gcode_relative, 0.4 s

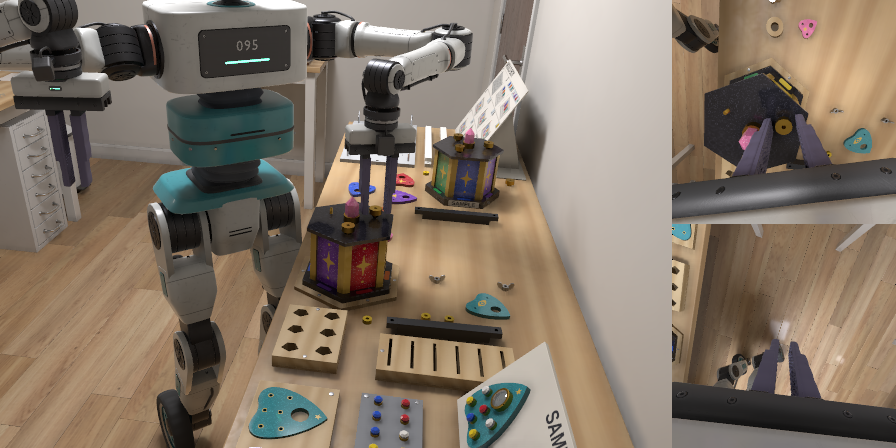R 350 -389 287, 0 0 -100, -48 -88 0, 16. L 446 141 161, 5 -2 -100, 33 94 -1, 36. Base. Camera 1331 -503 683, -75 47 -46, 51 86 4

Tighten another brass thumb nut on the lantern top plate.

T2 G91 G1 X0.1 Y-0.2 Z0.1 A1.0 B1.9 C41.6 S36.2
